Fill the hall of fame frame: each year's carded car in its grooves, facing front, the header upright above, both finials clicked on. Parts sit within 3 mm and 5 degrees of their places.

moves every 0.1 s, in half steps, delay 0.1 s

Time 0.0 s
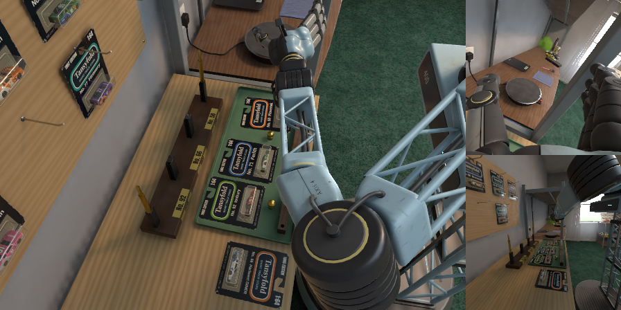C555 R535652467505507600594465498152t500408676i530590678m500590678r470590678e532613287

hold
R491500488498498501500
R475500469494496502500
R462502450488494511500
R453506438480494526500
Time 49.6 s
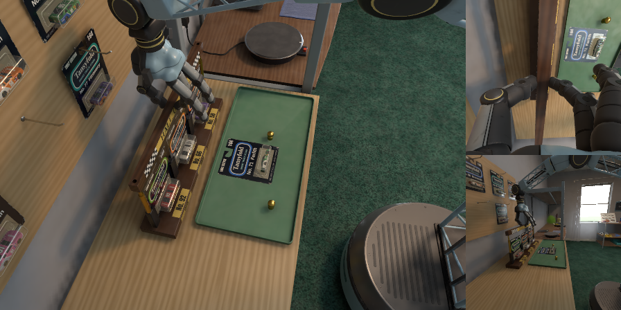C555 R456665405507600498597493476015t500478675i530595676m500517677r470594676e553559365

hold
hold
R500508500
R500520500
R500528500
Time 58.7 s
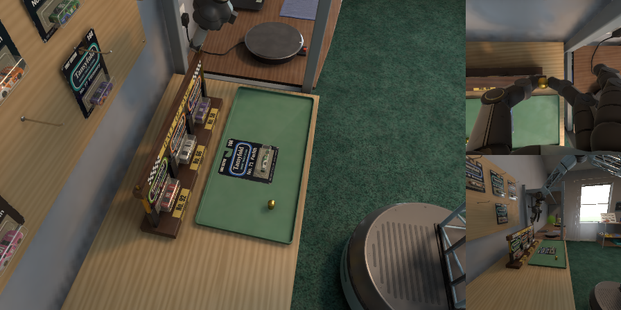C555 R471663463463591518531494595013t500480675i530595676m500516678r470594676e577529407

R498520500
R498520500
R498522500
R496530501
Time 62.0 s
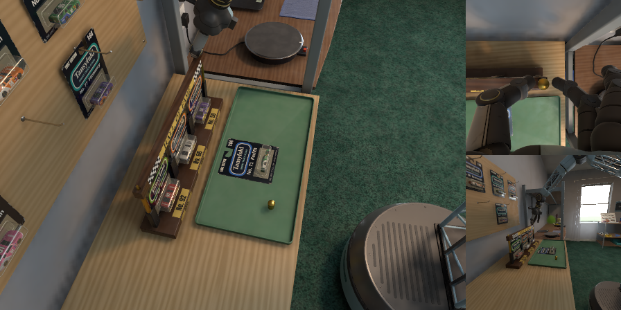C555 R471667463463591518531494595034t500471675i530610668m500528678r470607669e575531407

Rt500487501i500511491r500510493
Ri500509493r500508494
Rt500494501
Rt500496502r500505496
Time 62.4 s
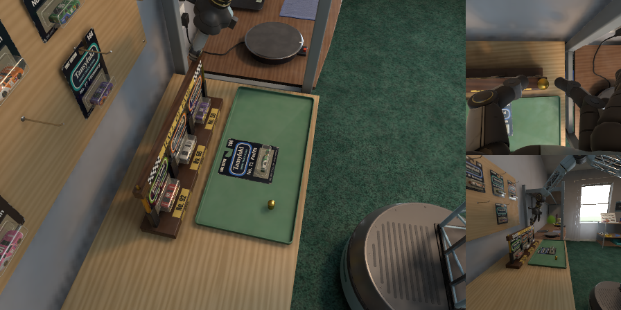C555 R471667463463591518531494595047t500460675i530623658m500531678r470621660e576531408

R509500496t500499501m500502500
R528492489t500503501
R550492471t500504500
R566504444t500505500
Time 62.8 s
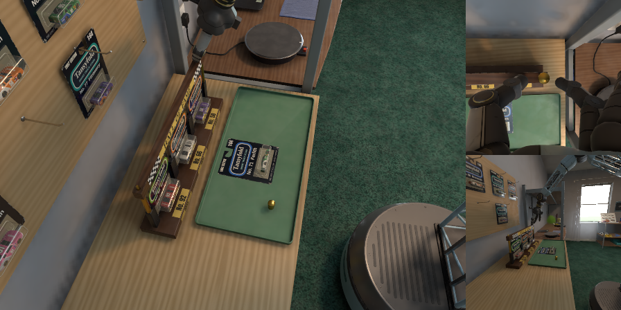C555 R475666462463591518531494595048t500461676i530624657m500532678r470624657e577529407

R572522418498498500500t500502499m500496499
R568532402499498502500t500507498i500496504m500487497r500496504
R563534399497498503500t500502500i500500499m500500501r500501500
R560536396499496502500i500501499m500504501
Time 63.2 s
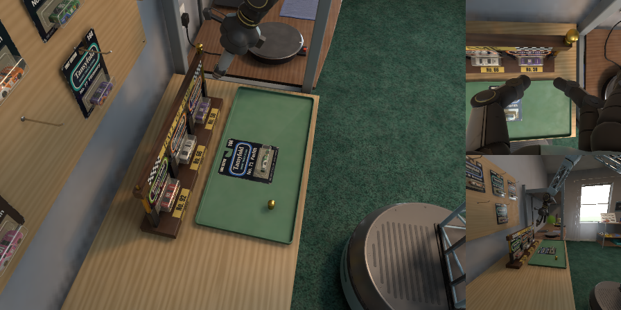C555 R491671441461590517530495595036t500466675i530622659m500525677r470623658e582517400

R556538395499492502500
R553542393499490502500
R551542394500490502500
R551542394500490502500
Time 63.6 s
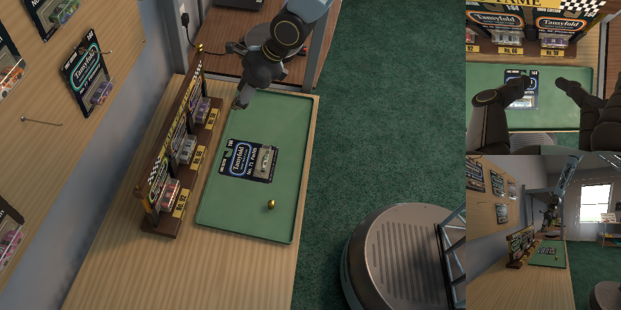C555 R501679422458590515525496597043t500465676i530625657m500532678r470623658e583515395

R549544392500490502500
R548546397501490502500e475514453
R546550397500488502500
R545554395500488502500
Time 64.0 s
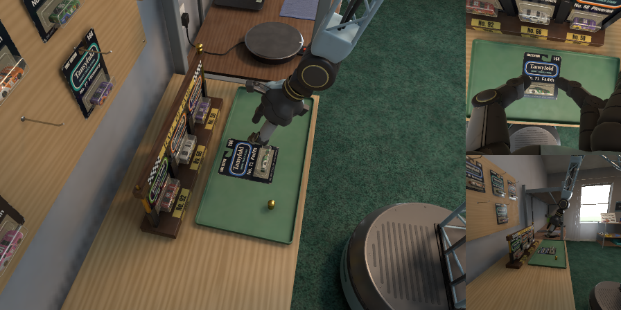C555 R512688399455589512518495598044t500465676i530625657m500532678r470623658e579516386

R546556397503488503500
R544558400503488503500
R543564402501488504500
R539570409501488504500e454564448
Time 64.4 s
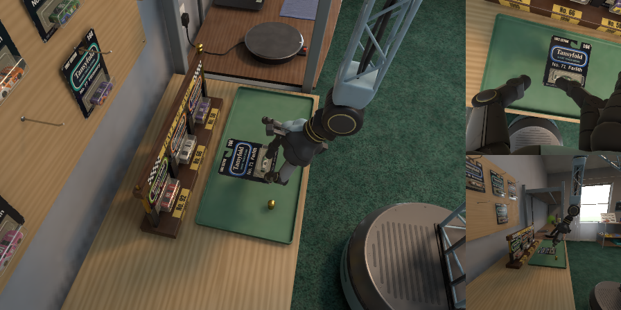C555 R521700377452587510509494599044t500465676i530625657m500532678r470623658e571524375

R531568426501490504500e456566451
R519558446499494504500e463560470
R509542471
R504520491
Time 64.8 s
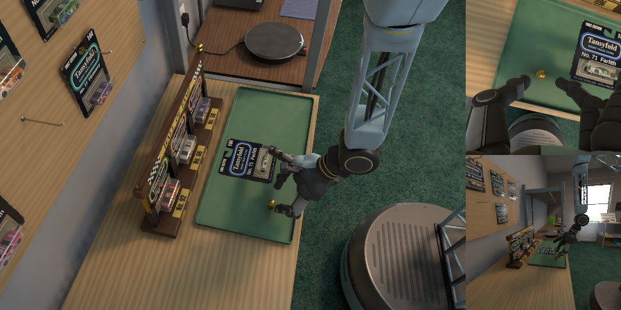C555 R527713363449586507504494600044t500465676i530625657m500532678r470623658e562537365

R500504498
hold
hold
hold
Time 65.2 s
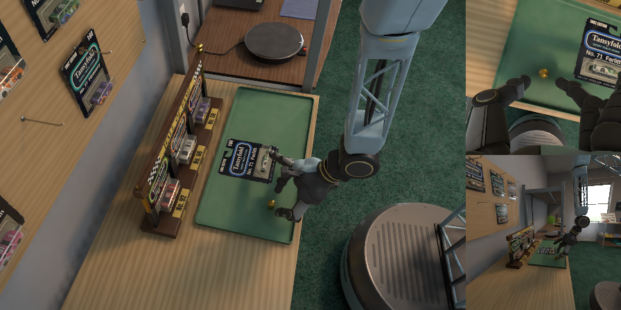C555 R527715362449586507504494600044t500465676i530625657m500532678r470623658e561540365

hold
hold
R500498500
hold
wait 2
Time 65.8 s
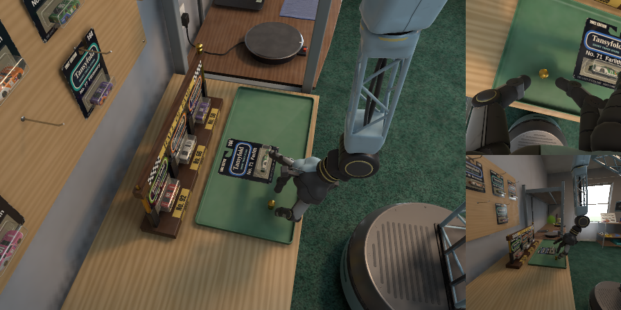C555 R527714362449586507504494600044t500465676i530625657m500532678r470623658e561540365

R490512502t500503500m500497500
R481524505t500505500m500495500
R478528504
R484524502t500504500m500495500
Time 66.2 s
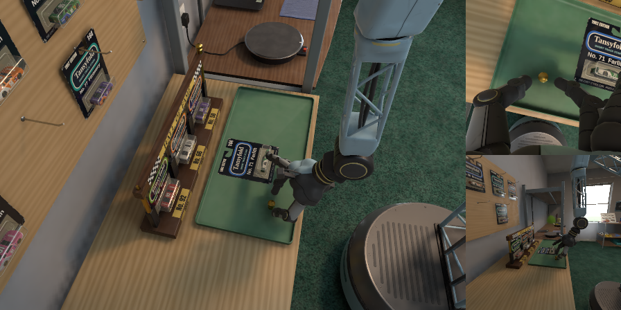C555 R523718363449586507504494600036t500469676i530625657m500529678r470623658e559544365

R492516502t500504500m500495500
R494508501t500504500m500495500
Rt500504500m500495500
Rt500504500m500495500
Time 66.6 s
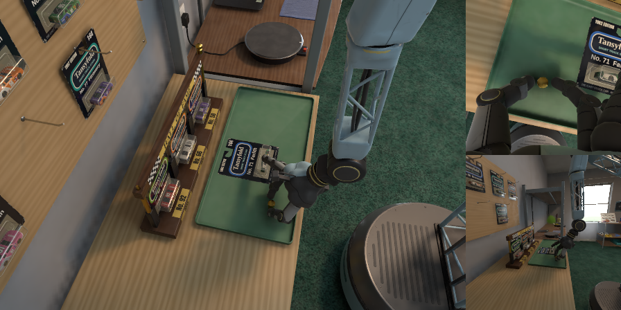C555 R522721363449586507504494600026t500473676i530625657m500523678r470623658e558546366

Rt500504500m500495500
Rt500504500m500495500
Rt500504500m500495500
Rt500504500m500499500
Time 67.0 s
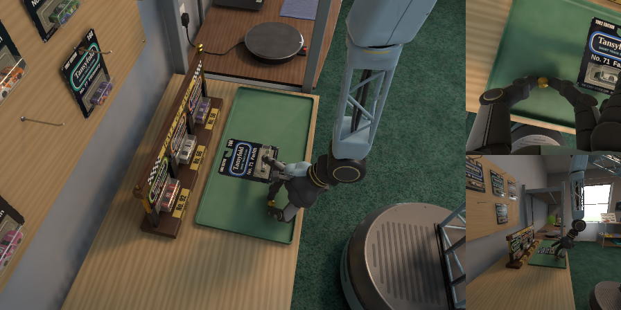C555 R522721363449586507504494600019t500477676i530625657m500519678r470623658e558546366

Rt500510496i500497503m500483493r500499500
R498496500t500521490i500493506m500466482r500496503
R487478497500498500500t500530485i500493506m500454471r500493506
R472454495498496500500i500492506r500493505
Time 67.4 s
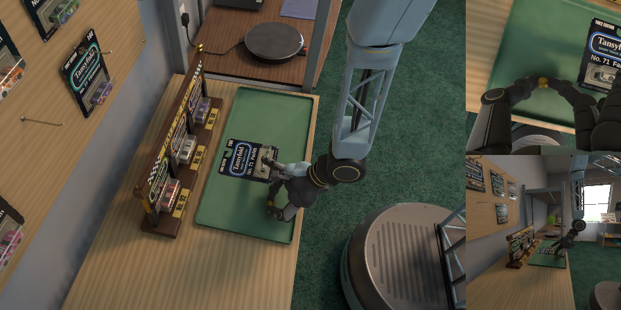C555 R522720363449586507504494600014t500480675i530621660m500517677r470617663e558546366

R450430490498496500500i500492506m500455472r500495504
R433418488498496500500i500492506r500495503
R421412483498496500500i500492505r500493504
R417412484498496499500i500492505r500495503
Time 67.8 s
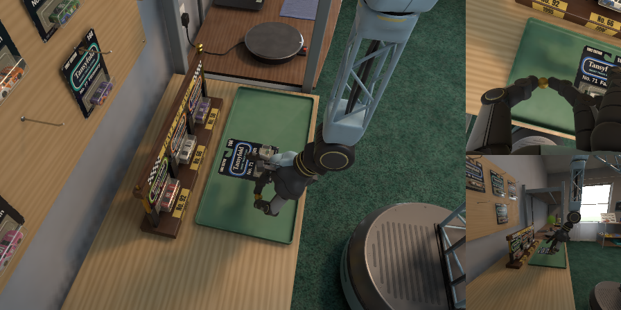C555 R508703360449586504500496600013t500480675i530610668m500516677r470609669e566531365

R415412485498496499500i500492505r500493504
R413414483498496500500i500492505r500493504
R411416484498496500500
R411418484498494500500i500496502r500495502
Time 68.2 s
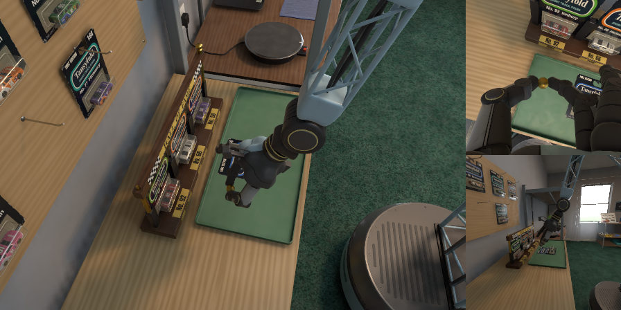C555 R492687357449586501498497600013t500480675i530602673m500516677r470602673e571522362

R409420484498494500500
R409422484499494502500i500498500r500497501
R406424481500494502500i500498501r500496502
R405428483500494502500i500497501
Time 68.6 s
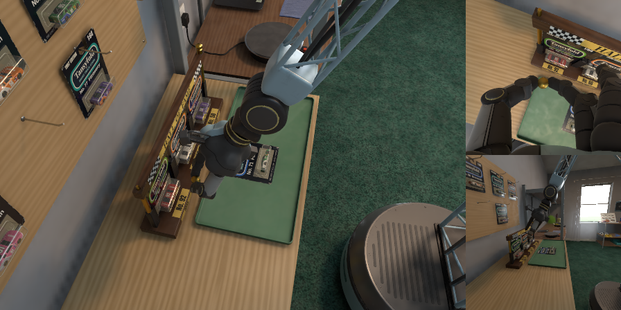C555 R472670353449586498493498600013t500480675i530598675m500516677r470598675e575517358

R404436481502494501500
R409448484504492501500e484522477
R427478482506490500500e478530487
R451506488507490502500e476534494
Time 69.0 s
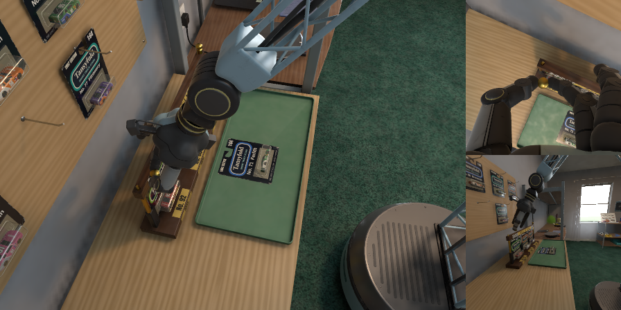C555 R453658349449586497488496599013t500480675i530596676m500516677r470595677e574519352

R478514493e484522496
R495506497500498502500e496508499
R502498500
hold
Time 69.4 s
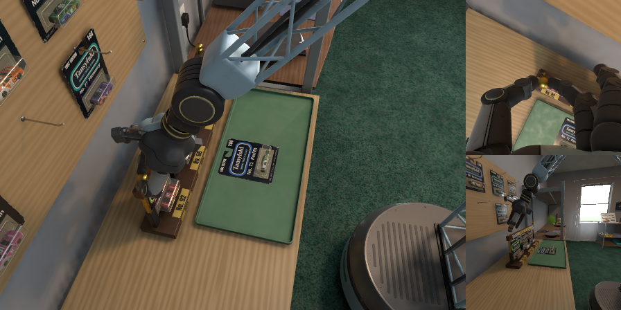C555 R448660348449586497484494599013t500480675i530596676m500516677r470594677e571524351

hold
hold
R486502502
R472506503
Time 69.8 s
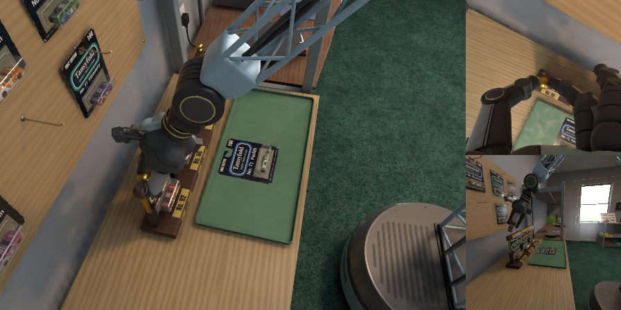C555 R448660348448586497484494599013t500480675i530596676m500516677r470594677e571524351

R474514503
R485518500
R496516499
R498516500
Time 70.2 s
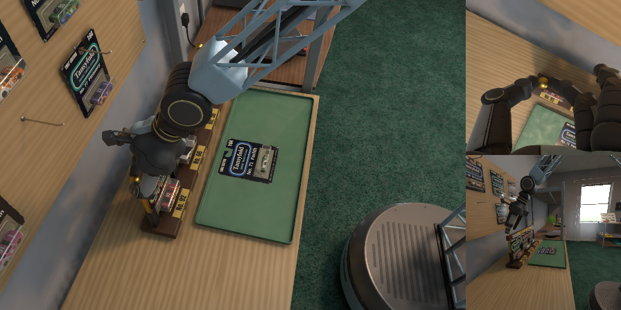C555 R443662348449586497484494599013t500480675i530596676m500516677r470594677e568529351

R498520500
R498520500
R498520499
R498522500
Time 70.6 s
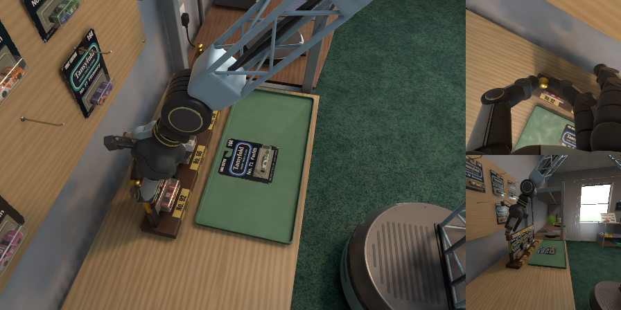C555 R443666349448586497484494599013t500480674i530596676m500516677r470594677e566531351

R496530499
R494536500
R494536500
hold
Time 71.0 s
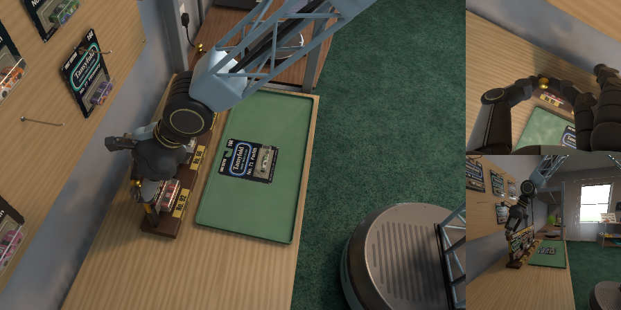C555 R443666348447585497484493599013t500481674i530596676m500517677r470594677e565532351

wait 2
R500522500
R502508501
R504500501
R506492500
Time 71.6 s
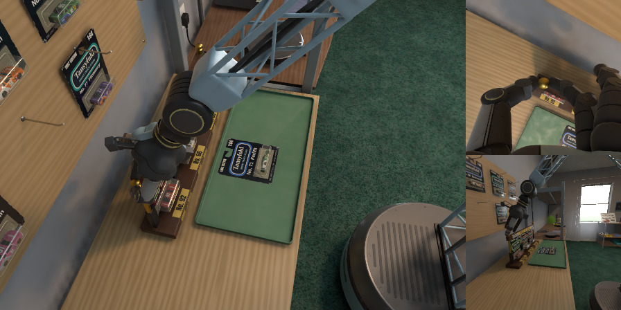C555 R443666348448585497484493599013t500481674i530596676m500517677r470594677e566532351

R506490500
hold
hold
Rt500529485i500499500
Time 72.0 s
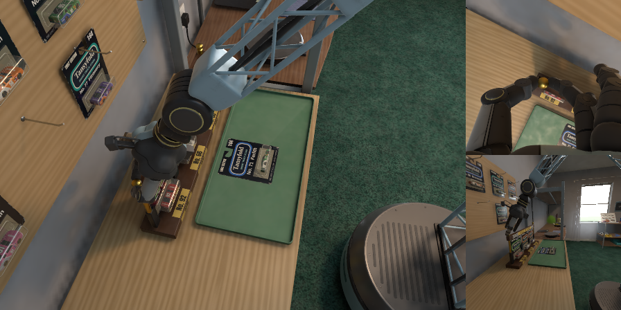C555 R443666348449586497484494599013t500480674i530596676m500516677r470594677e566531351

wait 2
R500498502t500515494m500475489
R498504500t500500501i500501500m500499500
Rt500499500m500501500
hold
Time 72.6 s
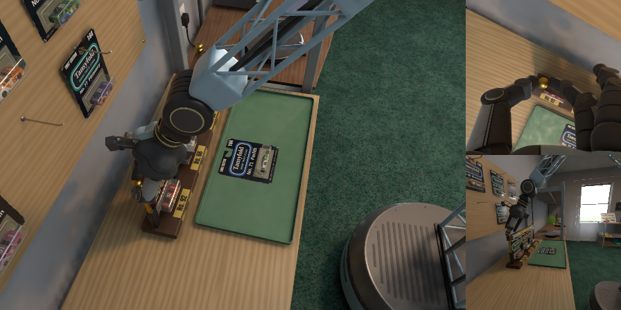C555 R443666348448586497484494599014t500479675i530595676m500517678r470594677e566531351

Rt500500499
Rt500499500m500500499
Rt500495500i500502499m500505500r500502499
Rt500497500i500512494m500504500r500513493
